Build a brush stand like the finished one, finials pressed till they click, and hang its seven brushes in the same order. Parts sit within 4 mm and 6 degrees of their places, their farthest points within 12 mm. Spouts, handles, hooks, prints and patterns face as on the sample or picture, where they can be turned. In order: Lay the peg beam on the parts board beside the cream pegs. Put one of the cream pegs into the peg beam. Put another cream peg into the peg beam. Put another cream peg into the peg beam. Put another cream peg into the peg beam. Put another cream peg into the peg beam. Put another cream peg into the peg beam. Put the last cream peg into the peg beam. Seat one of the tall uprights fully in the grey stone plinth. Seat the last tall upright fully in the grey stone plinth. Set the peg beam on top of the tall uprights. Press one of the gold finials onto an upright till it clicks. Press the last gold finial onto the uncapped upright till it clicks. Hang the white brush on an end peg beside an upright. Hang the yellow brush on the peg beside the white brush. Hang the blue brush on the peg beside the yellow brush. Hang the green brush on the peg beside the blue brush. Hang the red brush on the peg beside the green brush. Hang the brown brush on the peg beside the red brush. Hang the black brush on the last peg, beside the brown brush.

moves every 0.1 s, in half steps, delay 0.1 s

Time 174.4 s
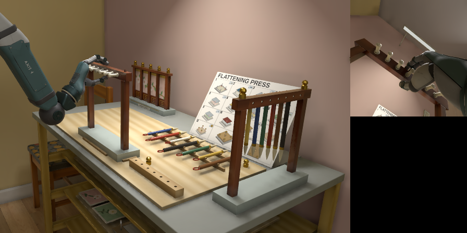C516 R440543541570499572497400502038t515522624i524576625m507575625e375497466

R498500498
R489500489
R478500478
R460498458
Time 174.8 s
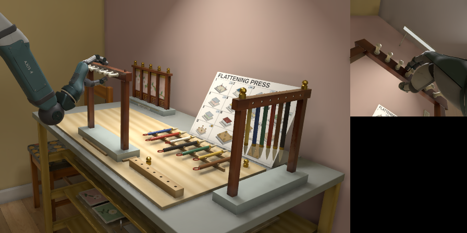C516 R440543540570499572497400502039t515520624i524574625m507574625e375496465

R443504444498500502500t500505500i500495500m500495500
R433520447487498511500
R434540459476496522500t500505500m500495500
R448550477471496525500t500503500
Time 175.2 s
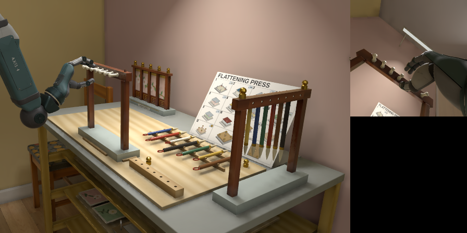C516 R429545530570504572500400506032t515523624i524570625m507571625e372489463

R463550492473496523500t501510498i500496499m500495498
R478542500478496518500t500503500i500499500m500498500
R488530501484498514500t500498500m500501500
R494518501491498509500m500502501
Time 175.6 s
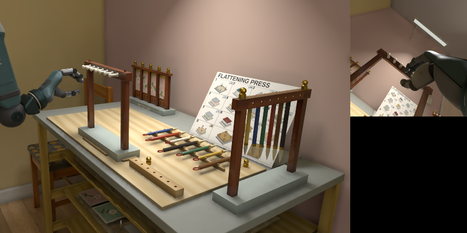C516 R421556527565528571516404524021t516530623i523567625m507566624e368483461

R498510502495500506500
R498506502496500502500
hold
hold
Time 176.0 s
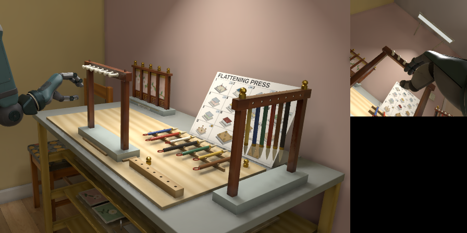C516 R420559527563535569520406529027t515526624i524568625m507568625e367482461

hold
hold
R500492500e500494500
R500482500e500482500
R500468500e500468500
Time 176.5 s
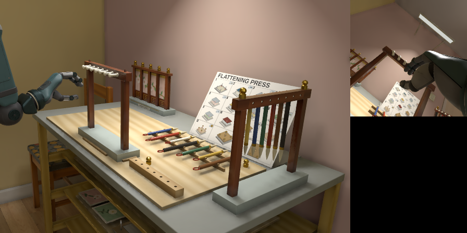C516 R420558527563535569520406529027t515525624i524568625m507568625e367482461

R500458500e500458500
R500448500e496448496
R500448500e496450496
R500452500e498454498
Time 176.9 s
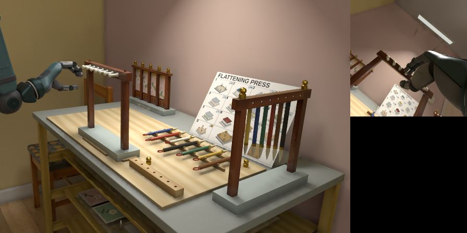C516 R420549527563535569520406529027t515525624i524568625m507568625e367474460

R500456500e500456500
R500458500e500458500
R500460498e502460500
R500456498e500456500
